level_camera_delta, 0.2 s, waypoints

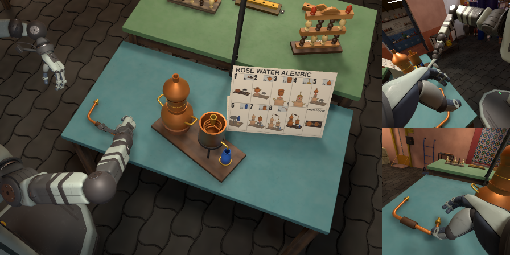R -269 1305 813, -52 78 35, 56 1 83, 46, tips 13 10 105, 20 69 106, 5 68 105, -8 34 55. L -508 1154 901, -22 86 -47, -88 3 47, 45, tips 13 -11 105, 20 -68 105, 5 -68 105, -8 -34 56. Base. Camera 1427, 1 85 53, 100 -1 0

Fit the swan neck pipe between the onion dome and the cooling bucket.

R465526522500498499493t500504499i499498499m500498499r500500500 L478524516500500500501t500500500i500500500r500500500 B500500500
